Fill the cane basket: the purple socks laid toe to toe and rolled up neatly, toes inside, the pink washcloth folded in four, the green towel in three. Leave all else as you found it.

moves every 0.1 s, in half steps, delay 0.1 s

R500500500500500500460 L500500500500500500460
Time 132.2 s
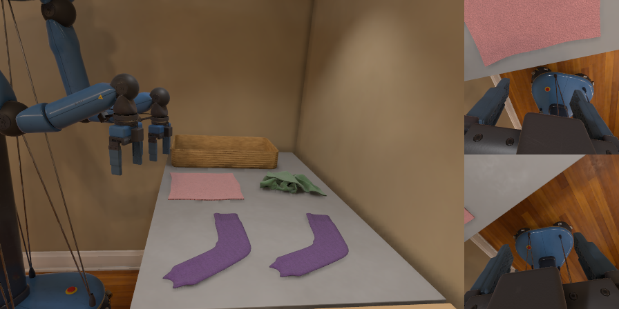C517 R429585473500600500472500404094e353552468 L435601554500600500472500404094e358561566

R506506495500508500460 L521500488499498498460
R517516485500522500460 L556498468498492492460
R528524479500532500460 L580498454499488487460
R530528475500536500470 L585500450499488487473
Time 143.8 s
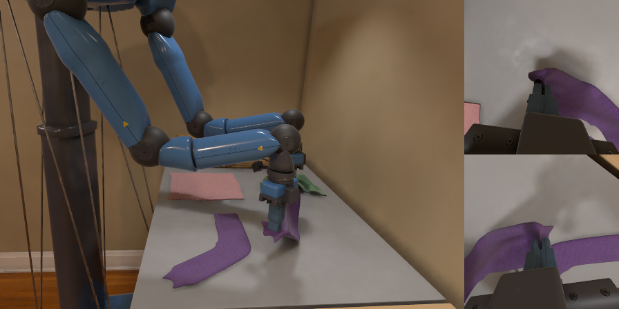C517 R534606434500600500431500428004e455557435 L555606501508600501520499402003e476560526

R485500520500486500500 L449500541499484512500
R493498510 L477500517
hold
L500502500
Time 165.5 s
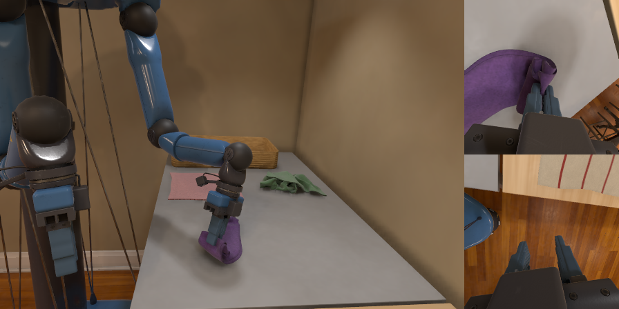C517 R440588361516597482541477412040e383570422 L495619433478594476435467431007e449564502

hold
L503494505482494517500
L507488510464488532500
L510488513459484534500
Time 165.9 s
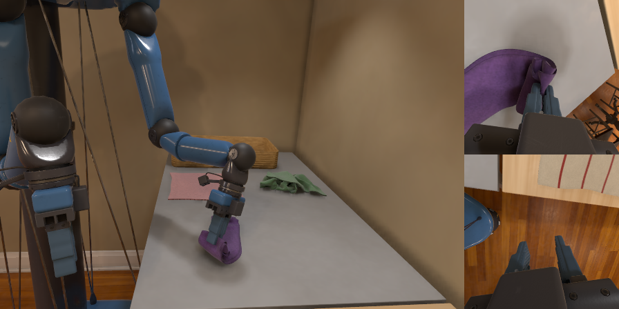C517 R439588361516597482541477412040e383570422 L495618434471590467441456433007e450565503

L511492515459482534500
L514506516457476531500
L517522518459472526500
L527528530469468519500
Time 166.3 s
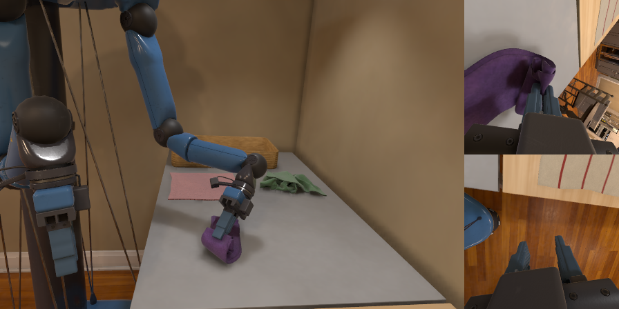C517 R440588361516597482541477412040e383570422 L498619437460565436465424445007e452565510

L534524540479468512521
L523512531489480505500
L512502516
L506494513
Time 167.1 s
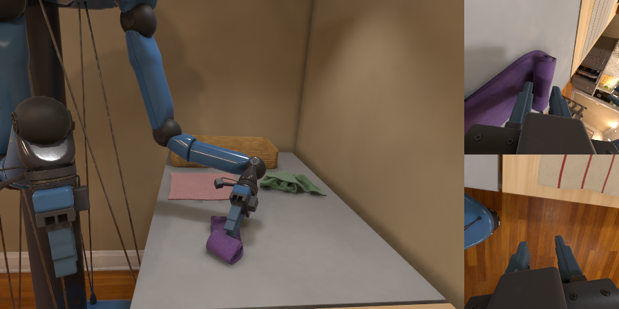C517 R440588361516597482541477412040e383570422 L506619449470560426478420444035e449567516

L500470504549500482500
L494476487553500480500
L493482479554502478500
L491490476551508477500
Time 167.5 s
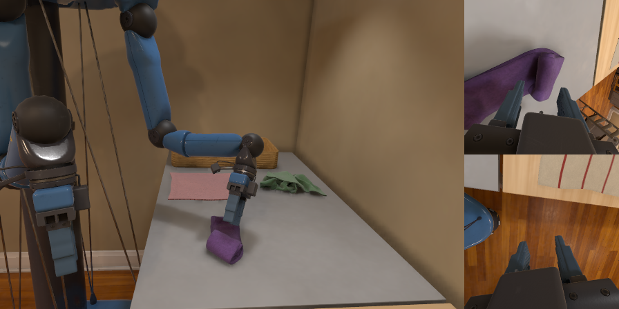C517 R440588361516597482541477412040e383570422 L506613450481586453468449420052e446568514

L489498476548516476500
L488502475547520474500
L486506474546522475500
L483506468546524475500
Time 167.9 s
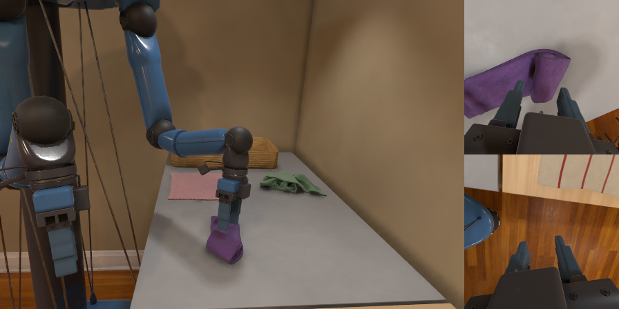C517 R440588361516597482541477412040e383570422 L504613444496599489452488413052e447566505

L483506468542522476500
L488502479526514486500
hold
hold
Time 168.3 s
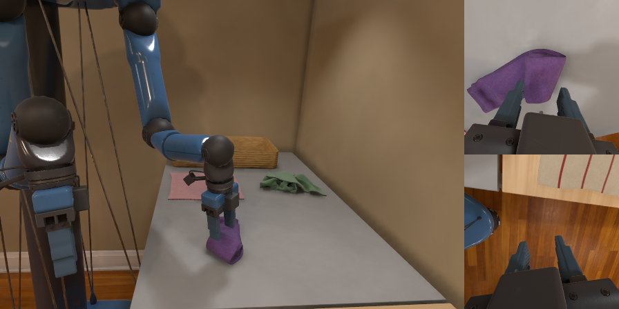C517 R439588360516597482541477412040e383570422 L501614439510599514442517421052e447563495

hold
hold
L497534495500506500500
L497566488498512501500
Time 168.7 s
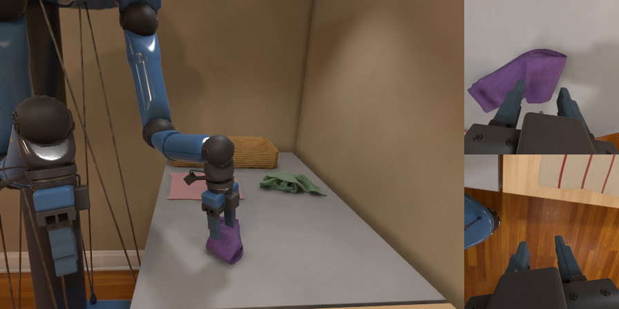C517 R440588361516597482541477412040e383570422 L501614439510599513441516421052e447563495

L497566493498510501500
L498552496
L498534501
L501518502500500500490
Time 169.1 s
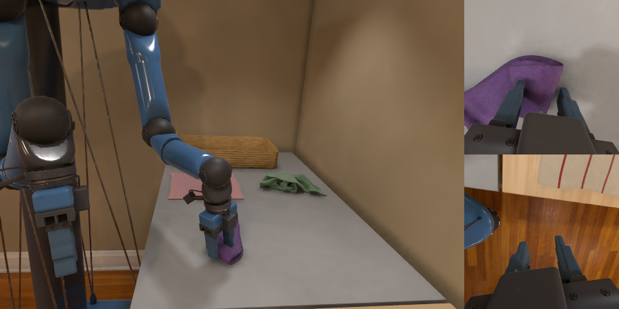C517 R440588361516597482541477412040e383570422 L500627438510599512437516424052e447563494

L502508504503500497500
L505504506506500495480
L507504510508500494500
L507504510506500495490
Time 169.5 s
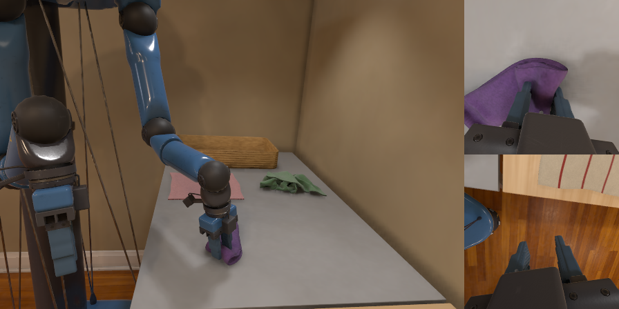C517 R439588361516597482541477412040e383570422 L501629439513598516437520425032e447562494

L507504510506500495500
L507506510508500494490
L508506512508500494490
L507506510506500495492
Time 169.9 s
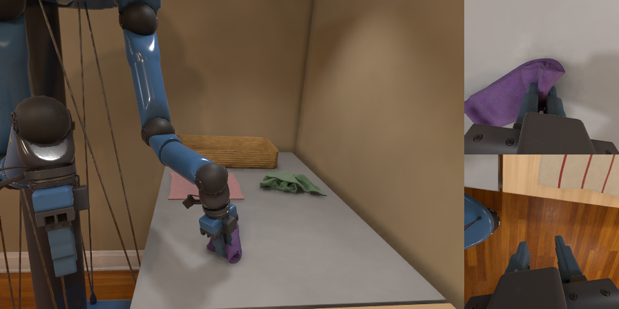C517 R439588361516597482541477412040e383570422 L503629440517596520438527426015e447562493

L506508508504500498493
L503508505502500499494
L502506504502500499494
L502508504500500500494
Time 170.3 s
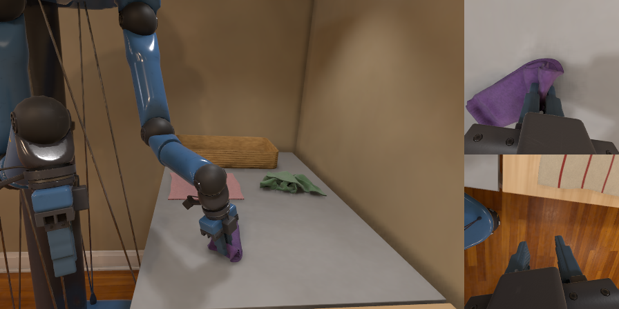C517 R439588361516597482541477412040e383570422 L503629441520595523439531427012e447562493

hold
L502504504497500503500
L502488504483498516500
L503472505465494529500
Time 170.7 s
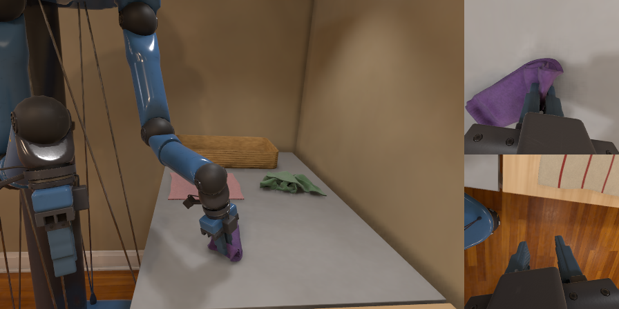C517 R439588361516597482541477412040e383570422 L503628441518596521438527426011e447562493

L503464505457494535500
L503462505455494536500
L501470506456490533500
L498478505458486528500
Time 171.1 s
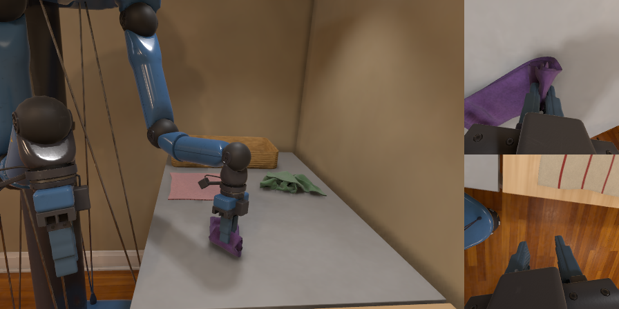C517 R440588361516597482541477412040e383570422 L504621442492599489440487421011e449564501

L499488503473490517500
hold
L500498500
hold
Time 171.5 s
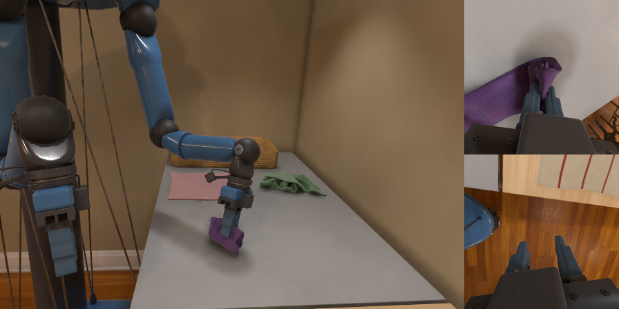C517 R440588361516597482541477412040e383570422 L504619443483595473447468422011e449565506

L500498500496498502500
L500494504483490510500
L501490511467480520500
L502488514458474524500
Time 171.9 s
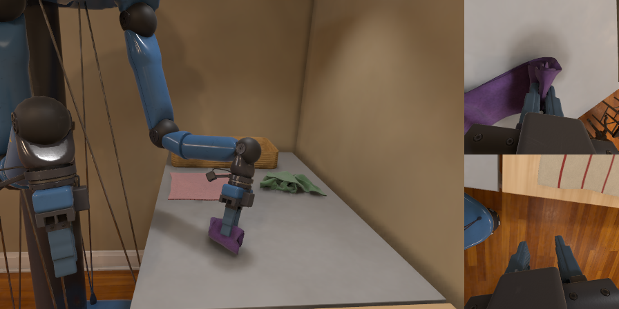C517 R440588361516597482541477412040e383570422 L504618443480591464452460422011e449566508

L502488514454472525500
L502494514456468520500
L504504514462462513500
L502514514464456508500
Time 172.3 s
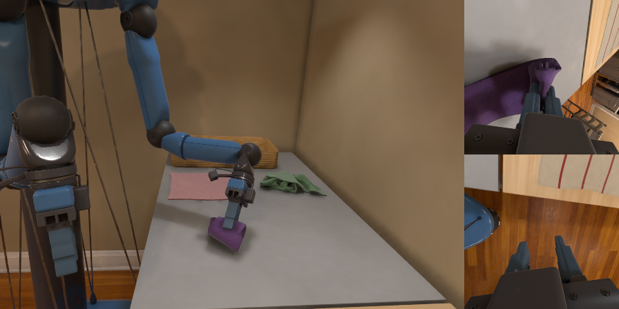C517 R440588361516597482541477412040e383570422 L505616447479572433478430432011e444568516

L502522519466454507500
L505524535473450504500
L508520551483450501520
L504512542492464502500
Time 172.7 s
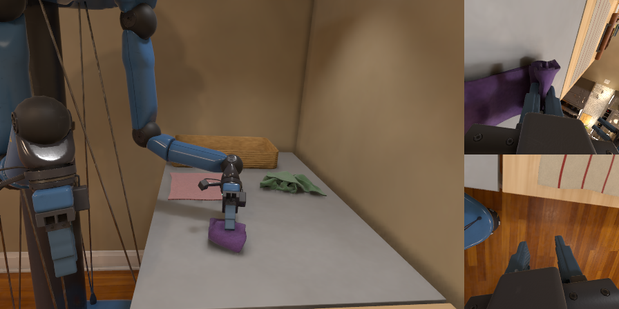C517 R440588361516597482541477412040e383570422 L506621453504554416503416446011e430570522

L500502520
L499494512
L499492516502500499540
L495482531512500501528
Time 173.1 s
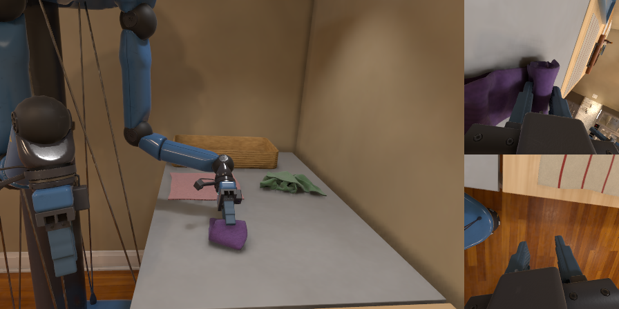C517 R439588361516597482541477412040e383570422 L506621458513553416509415448027e423570525

L492468545527500505500
L494466534543502507500
L498468510553500509500
L504474489557500509500
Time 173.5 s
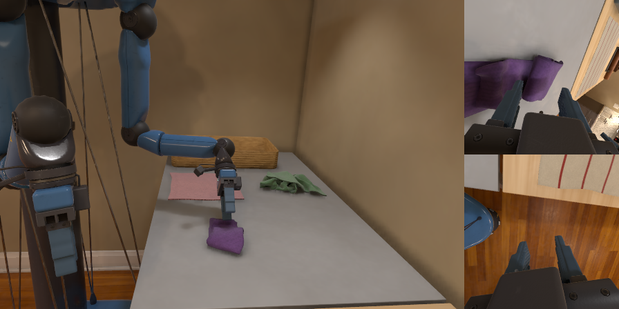C517 R440588361516597482541477412040e383570422 L505616465511568427511427433055e420570525

L506482480559500508500
L504490474558506506500
L503498472555514505500
L502502471554520504500
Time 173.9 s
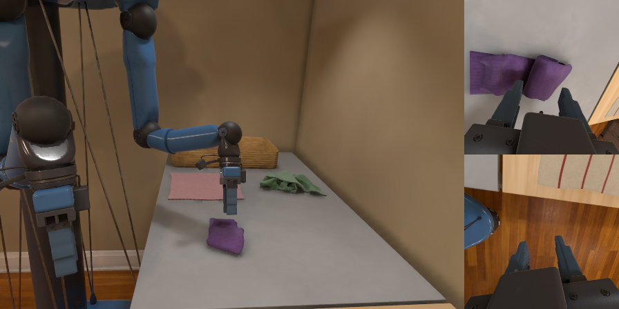C517 R440588361516597482541477412040e383570422 L505612461505595468512467406055e432570520

L503502468552522503500
L503504463552524503500
L503504459552524503500
L502500471536516501500
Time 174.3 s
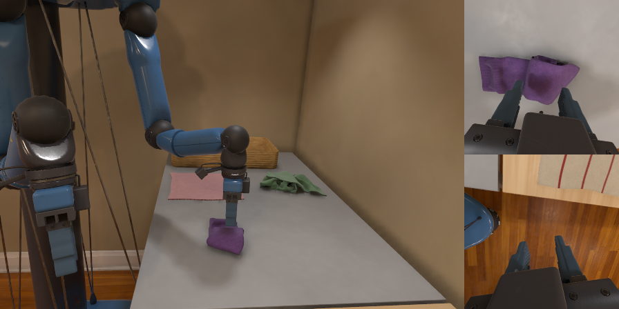C517 R440588361516597482541477412040e383570422 L506613455501600502498502400055e446566506

L501498488
hold
L499500503
L498502501
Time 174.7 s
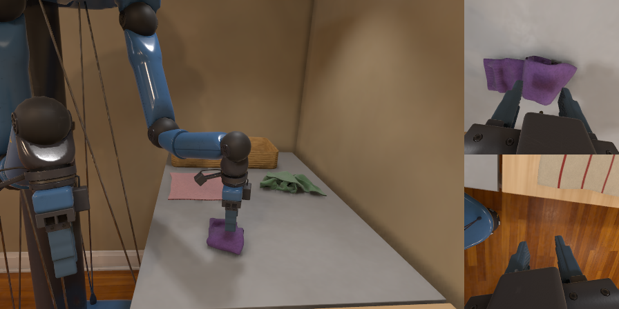C517 R440588361516597482541477412040e383570422 L506613451501598518491518402055e451563497

L487524486500518500500
L475552470500538500500
L479564472500538500500
L490562487499526498500
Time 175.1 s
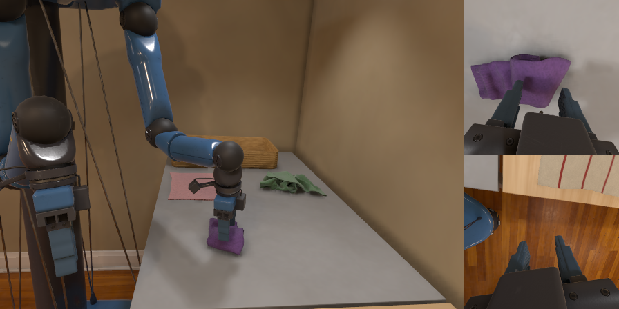C517 R440588361516597482541477412040e383570422 L503620447504598518474518405055e449563497

L497546497497512499500
L500526500498504501489
L502512504504500498500
L502506508507500497478
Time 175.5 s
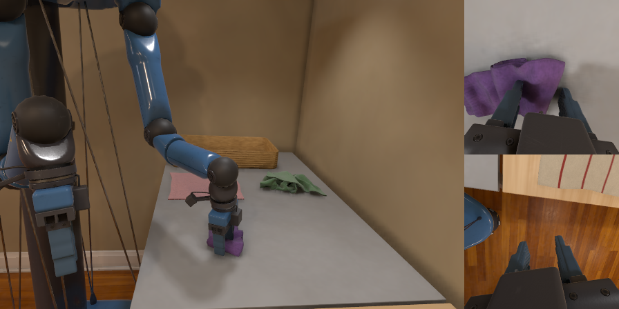C517 R440588361516597482541477412040e383570422 L503628446506598517466518408056e448563497

L503504512509500496500
L506504513512500497490
L506506513510500498490
L504506514505500497490
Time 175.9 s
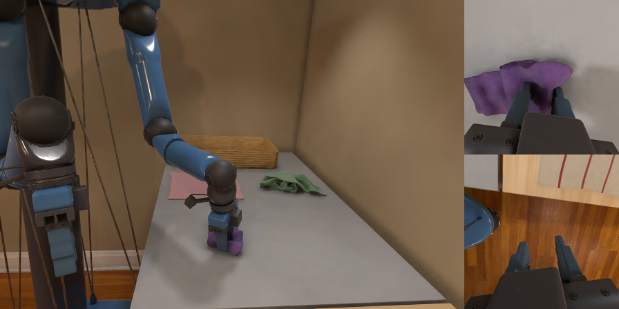C517 R439588361516597482541477412040e383570422 L503628448509597524466526410034e448563495

L503508516504500498490
L503510516504498500500
L501510513503498501490
L502510508501500502490
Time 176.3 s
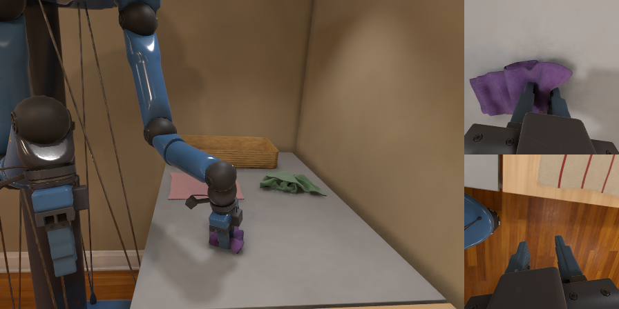C517 R439588361516597482541477412040e383570422 L504628450511595528467531411019e448563495

L498512505501500502491
L498512505500500500492
L497512503498500501494
L497512503497500503494
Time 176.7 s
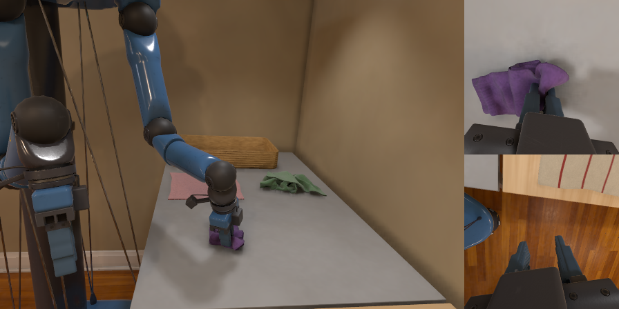C517 R439588361516597482541477412040e383570422 L505628451512595529467531411011e448563495

L498496505480498509494
L498474505459496517500
L499462507446496521500
L499458507442496522500
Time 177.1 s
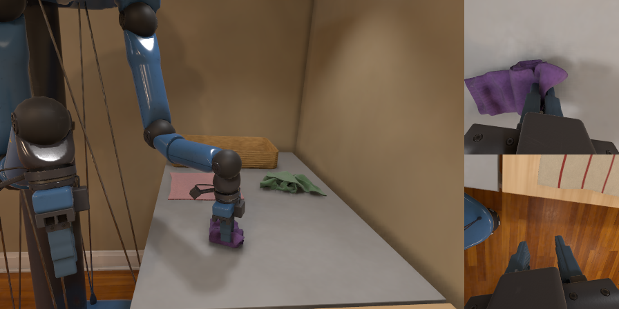C517 R440588361516597482541477412040e383570422 L504624451504600509467510406010e446565501

L499464507443494520500
L500472509443488515500
L499478512443484515500
L499480516443484515500
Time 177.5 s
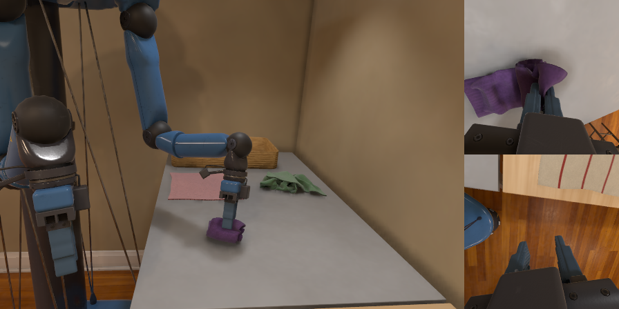C517 R440588361516597482541477412040e383570422 L504617453492594466475465410009e442568513

L498484519444480512500
L497492521445476510500
L495510527448472506500
L493526532453468502500
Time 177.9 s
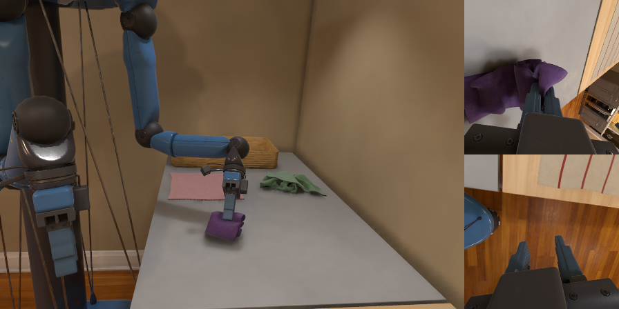C517 R440588361516597482541477412040e383570422 L504615457493571430492429430009e433570521

L492530545465464501500
L491524561478464501525
L491514548489476501500
L495502522
